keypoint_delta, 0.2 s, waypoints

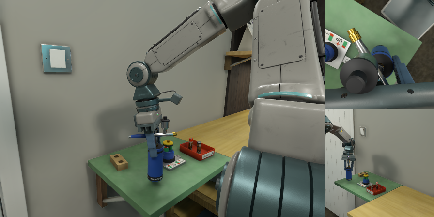R -14 237 519, 19 98 -4, -19 0 -98, 45. Base. Camera 1174, 1 21 98, 100 -3 0

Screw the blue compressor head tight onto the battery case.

R500446500498500490502500510
